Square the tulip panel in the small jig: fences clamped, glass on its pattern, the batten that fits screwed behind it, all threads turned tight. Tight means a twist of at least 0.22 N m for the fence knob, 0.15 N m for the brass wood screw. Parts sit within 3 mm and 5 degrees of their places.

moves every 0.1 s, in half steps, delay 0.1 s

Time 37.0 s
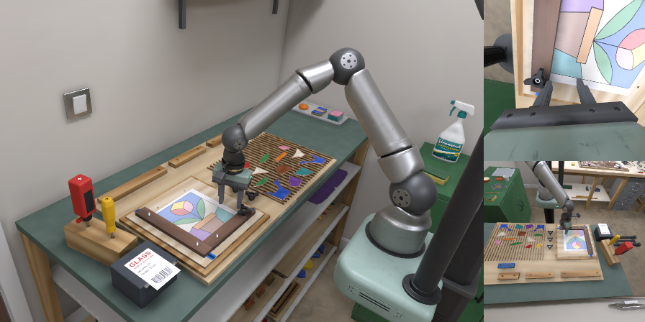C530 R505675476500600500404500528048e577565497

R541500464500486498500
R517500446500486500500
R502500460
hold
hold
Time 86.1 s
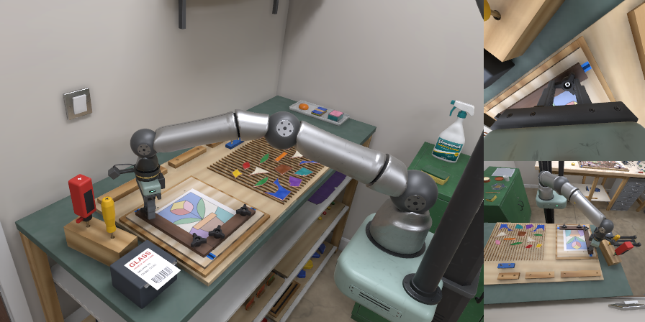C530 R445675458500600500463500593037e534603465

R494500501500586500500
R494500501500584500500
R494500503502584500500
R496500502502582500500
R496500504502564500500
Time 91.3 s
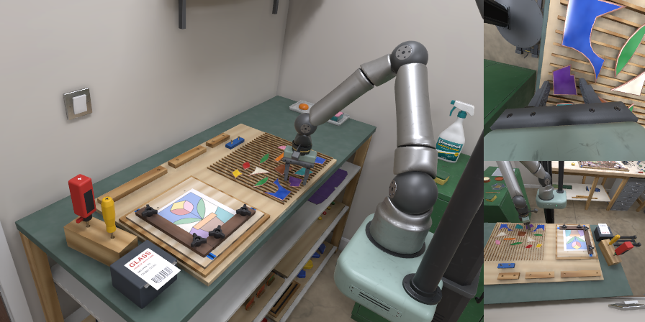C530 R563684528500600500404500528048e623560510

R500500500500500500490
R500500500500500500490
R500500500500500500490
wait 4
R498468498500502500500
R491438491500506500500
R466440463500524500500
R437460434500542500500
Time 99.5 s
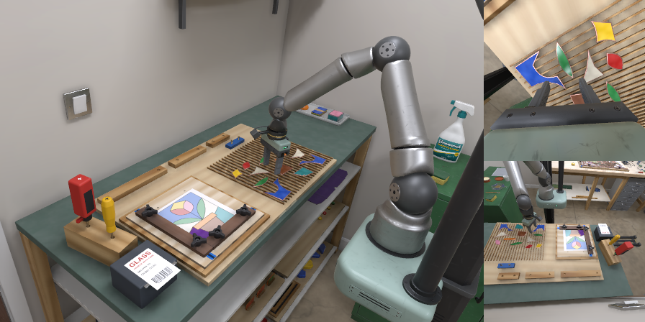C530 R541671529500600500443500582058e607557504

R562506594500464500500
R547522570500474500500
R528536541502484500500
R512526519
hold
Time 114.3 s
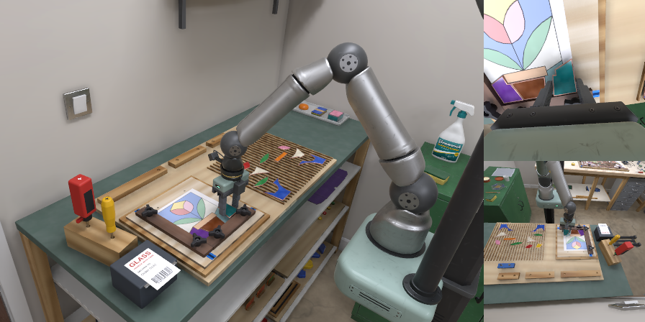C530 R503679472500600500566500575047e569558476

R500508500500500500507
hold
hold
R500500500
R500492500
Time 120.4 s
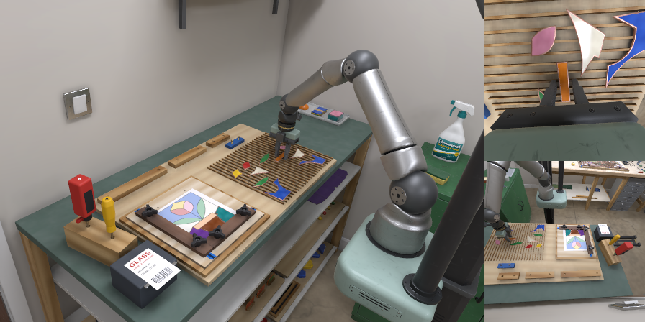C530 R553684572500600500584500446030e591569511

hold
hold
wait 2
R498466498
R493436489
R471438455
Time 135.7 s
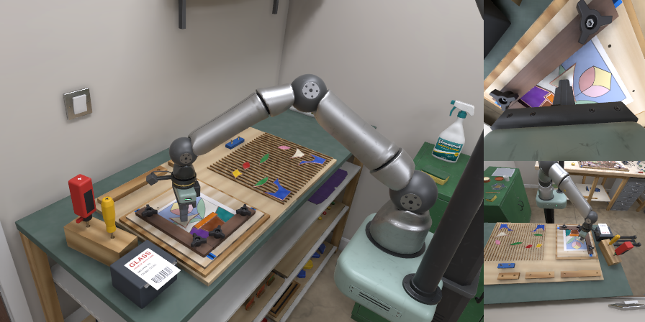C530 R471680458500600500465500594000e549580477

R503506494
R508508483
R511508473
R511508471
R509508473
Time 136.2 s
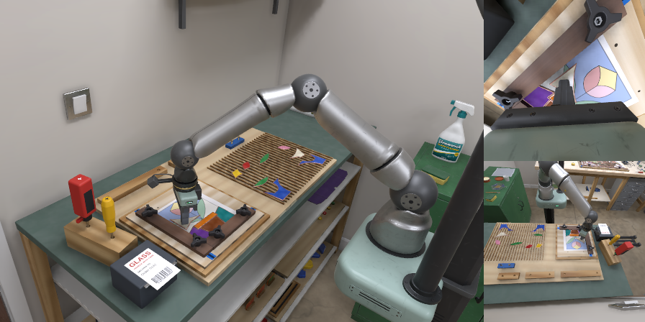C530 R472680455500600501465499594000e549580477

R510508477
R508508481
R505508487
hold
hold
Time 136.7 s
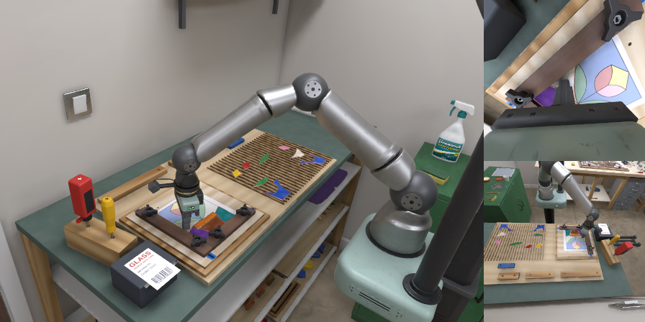C530 R473680450500600501465499594000e549579475

R504476496
R508446503498508500536
R530442537498538500500
R555462569500568500500
R567482584500586500500
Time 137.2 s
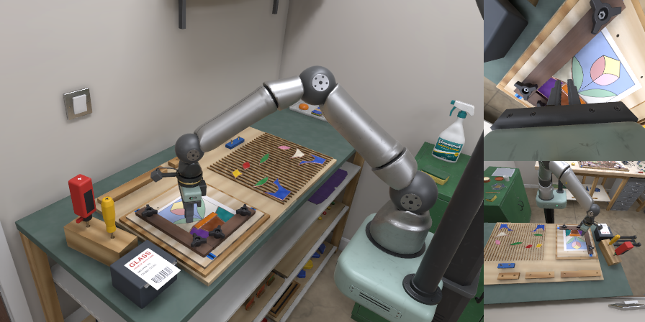C530 R478671456500600500484500599036e558569476

R571496587500592500500
R573502591500592498500
R573502589500592498500e550466513
R573504589500594500500
R573504591500592500500
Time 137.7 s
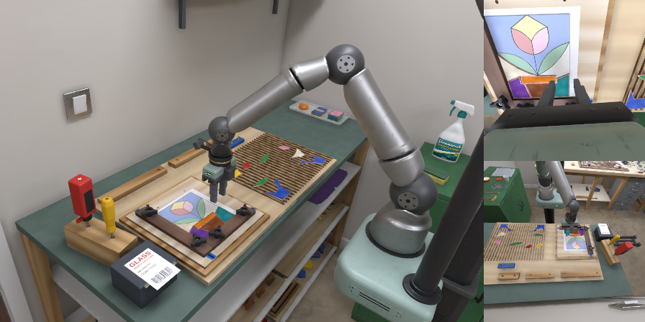C530 R496670478500600500559500581036e570559478

R573502589500592500500
R571504589500592500500
R571504589500592500500
R571502589500592500500
R573502589500592498500
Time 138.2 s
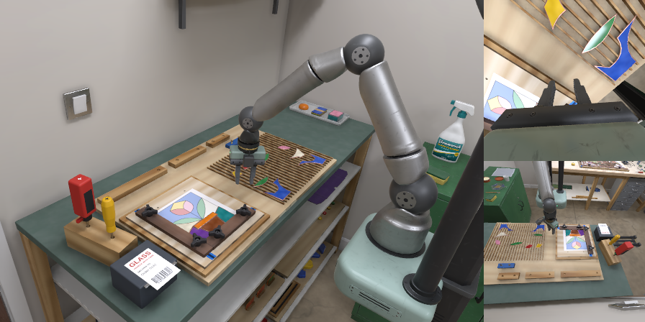C530 R517671503500600500600500503036e581552479

R569506584500586498500
R550522561502564500500e508506521
R530536537502540500500e496514522
R514528519500518500500e491510513
R504510504500504500500e494504503
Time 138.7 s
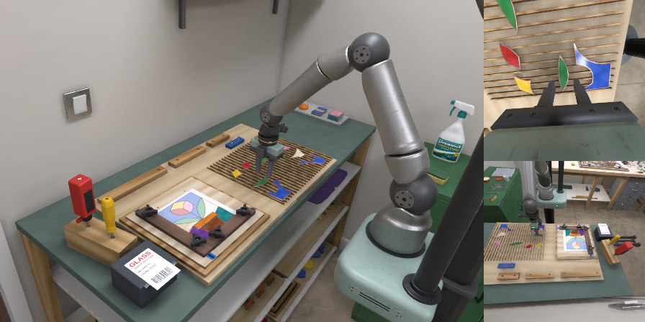C530 R532676522500600500579500439036e584553484

hold
hold
R496524500
R494546499
R496536498
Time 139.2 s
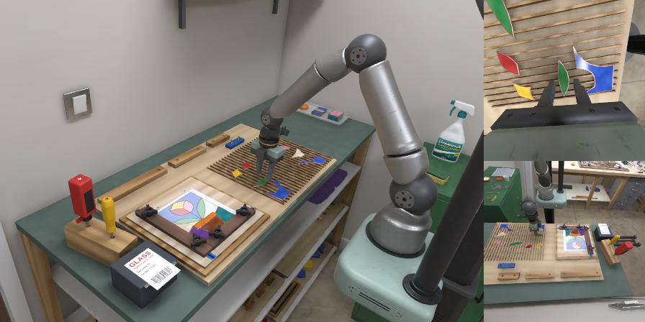C530 R533679522500600500578500437036e582554485

R500512500
hold
hold
R500502500500500500464
R500500500
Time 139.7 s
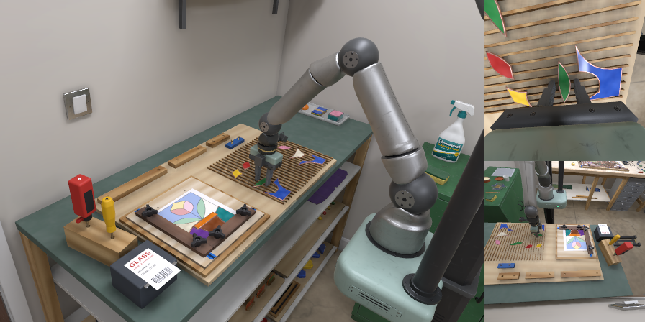C530 R532684522500600500578500437036e580557487

hold
hold
hold
hold
R498468498500498500500
R491438491500490500500
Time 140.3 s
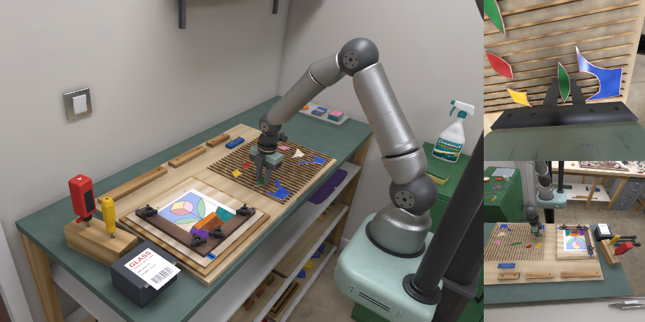C530 R532684522500600500578500437023e580557487

R469440467500460500500
R442460443500430498500
R427478429500414498500
R424492425500408500500e480510500
R424498425500406500500e475516507
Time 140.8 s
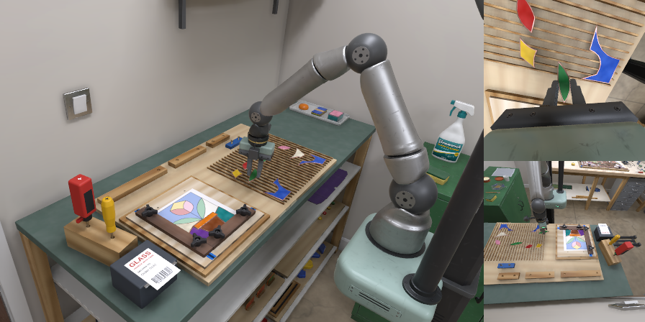C530 R521671511500600500598500480023e581553480

R422498425498406500500
R424496423498406500500
R424496423500406500500
R424498425500406500500
R422498425500406500500
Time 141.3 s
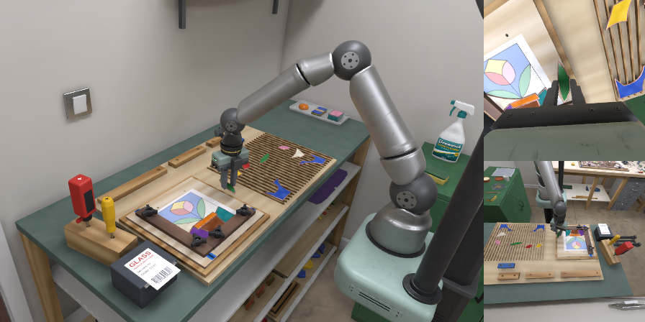C530 R500670490501600500576499566023e572558481

R424498425498408500500
R424498423498408500500
R424500425500408502500e447552497
R431506431500414502500
R453528456500442500500
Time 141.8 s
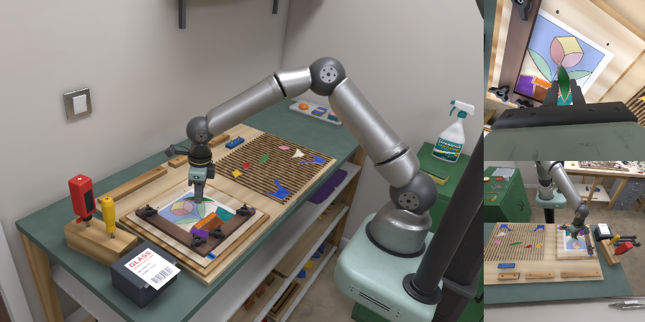C530 R478670469501600500495500600023e558571481

R478548478500472500500
R493536495
hold
hold
R500500500
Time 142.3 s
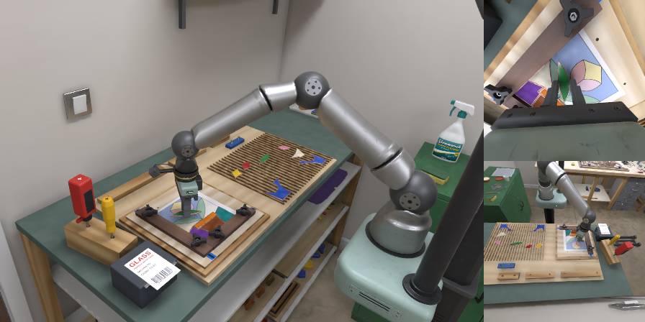C530 R471677463500600500467500594023e551579480

hold
R500510498
R500518498
R500520500
R500514500500500500510
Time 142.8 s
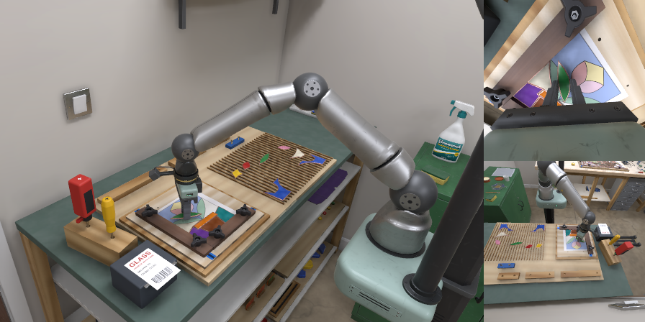C530 R471679462500600500467500595023e550580480

R500508500500500500507
hold
hold
R500498500
R498490500
R500484500
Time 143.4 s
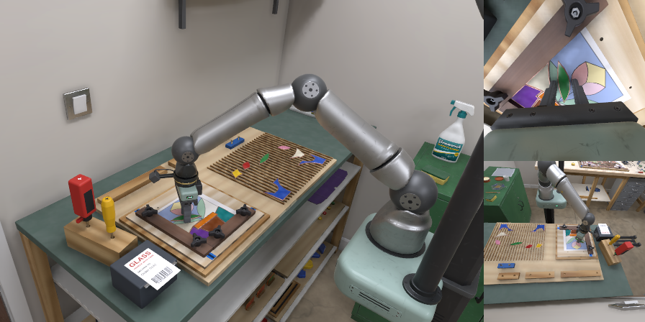C530 R471681462500600500467500595030e550581480

hold
R500502500
R498504500500500500470
hold
hold
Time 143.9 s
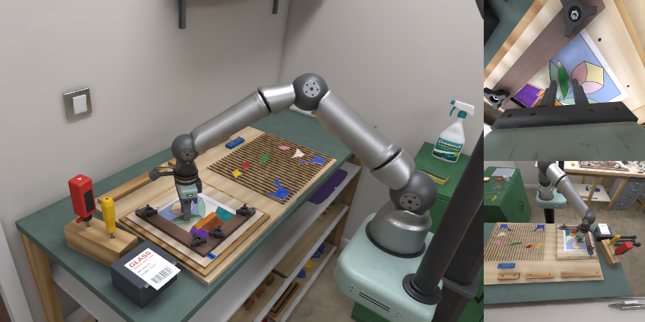C530 R471679462500600500468500595010e550580479

hold
R500502500
R502508500
R502512500
R502510498
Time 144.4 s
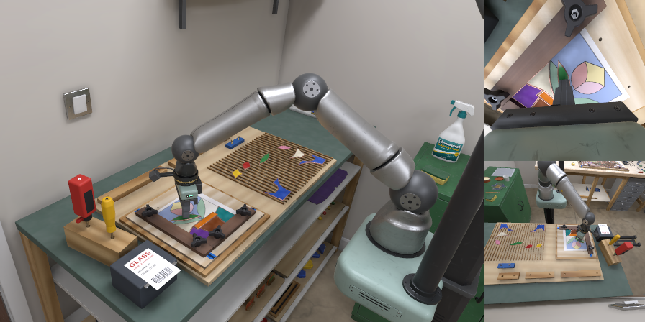C530 R471680462500600500467500595000e550580479

R503506494
R505506489
R505508485
R504508483
R504508483
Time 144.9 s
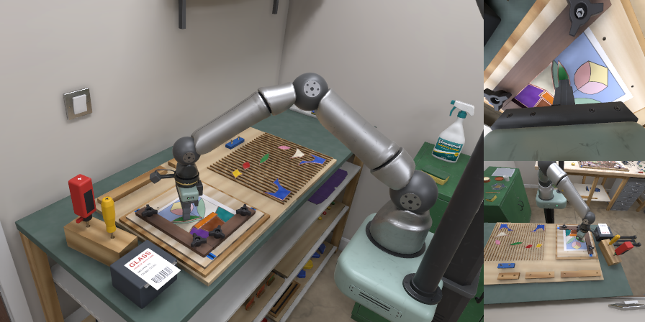C530 R472680461500600501468499595000e550580479

R503508488
hold
hold
hold
R504474500
R513442505498496500540
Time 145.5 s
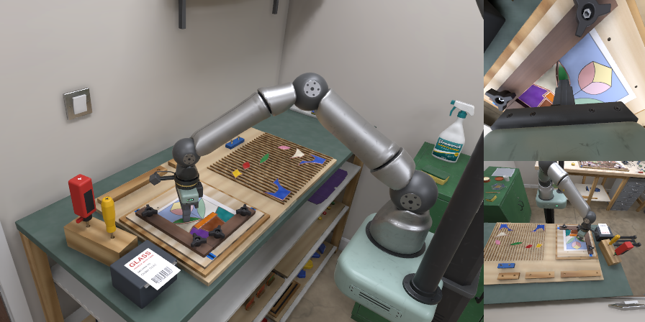C530 R472680459500600501468499595000e550579478

R547442529500488500540
R584464552500480500540e573442543
R603484564500474500524
R609498567500472498500
R607504566500472498500
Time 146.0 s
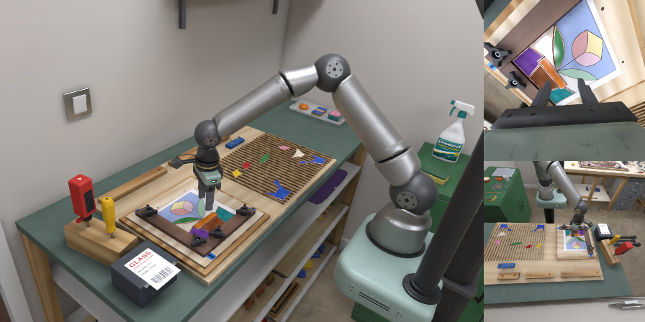C530 R488670469499600501454499589054e566566485

R607504568500472500500
R609502569500474500500
R609502567500474498500e587472527
R609504567500472498500
R609504567500472498500
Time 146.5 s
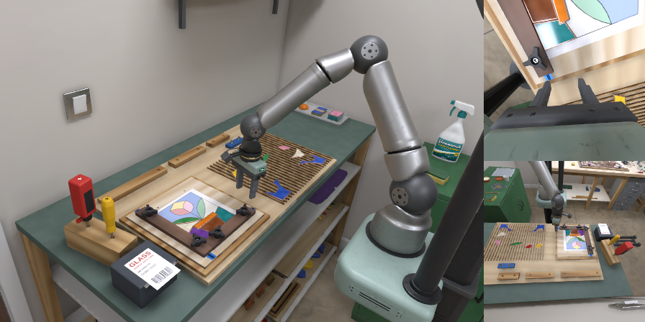C530 R519670488500600501433499574054e589555493

R607504568500474498500
R601508564500474500500
R577522549500480500500
R547536529500488498500
R520528514
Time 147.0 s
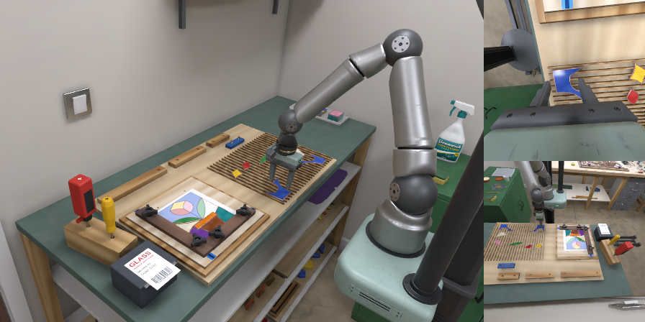C530 R547673505499600500417499556054e610551496

hold
R500500500500500500500
hold
hold
R500512500
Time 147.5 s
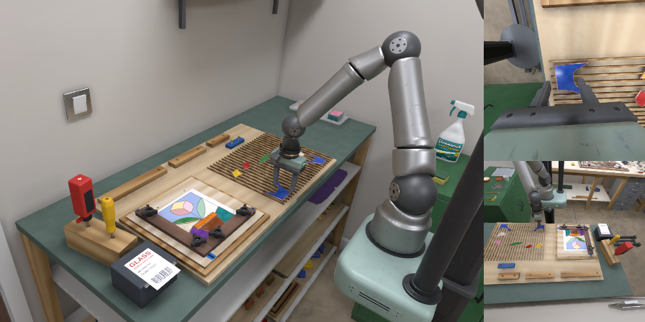C530 R549677506500600500415500553054e610552498

R498526500
R498530500
R498528500
R498518500
hold
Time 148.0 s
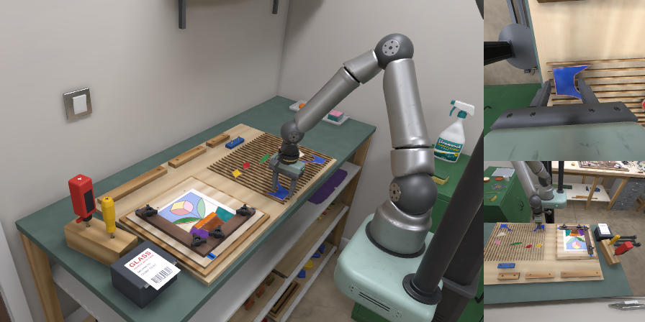C530 R549683507500600500416500554054e607555501

hold
R500500500500500500460
R500500500500500500460
R500500500500500500460
R500500500500500500490
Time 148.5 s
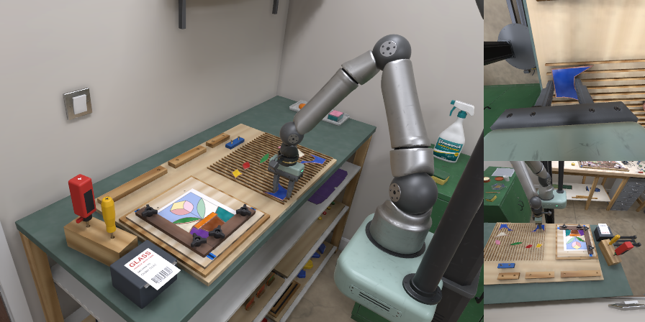C530 R549684507500600500416500553042e606555502

R500500500500500500490
R500500500500500500490
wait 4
R498468498500502500500
R489438495500506500500e529474471
R456440478500524500500e497482472
R416460462500544500500e453494477
R393478452500554500500e426506481
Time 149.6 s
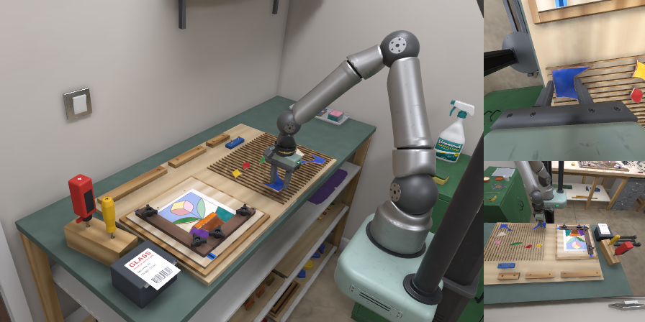C530 R542673503500600500424500565042e608552497

R390490449500558500500e416518486
R386496449500558500500
R386498449500558500500
R386498449502558502500
R386498449502560502500
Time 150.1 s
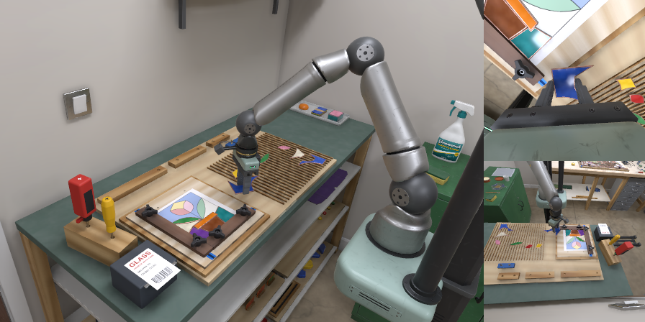C530 R510670489501600500469500595042e585557492

R386496447500560502500
R388496449500560502500
R388496449500560500500
R388498449500558500500e420558460
R388500449500558502500e423566457
